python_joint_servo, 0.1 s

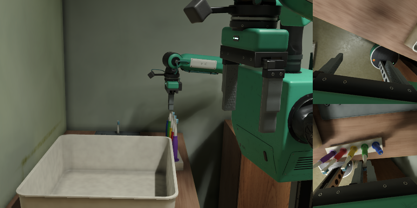R joints 84 123 -75 128 -81 96 15, 240 -575 217, 0 0 -100, -15 -99 0, 10. L joints 166 68 -134 97 118 -115 25, 432 488 474, 0 0 -100, 0 -100 0, 110. Torso joints 599. Base. Camera 685 968 606, -23 -95 -23, -97 23 2
right.servo_j([1.468, 2.144, -1.307, 2.239, -1.415, 1.672, 0.258])
right.gripper.move(0.010)
left.servo_j([2.899, 1.179, -2.342, 1.696, 2.063, -2.010, 0.444])
left.gripper.move(0.110)
torso.move(0.599)
base.move(0.000, 0.000, 0.000)

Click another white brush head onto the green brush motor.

right.servo_j([1.463, 2.146, -1.325, 2.243, -1.426, 1.653, 0.257])
right.gripper.move(0.000)
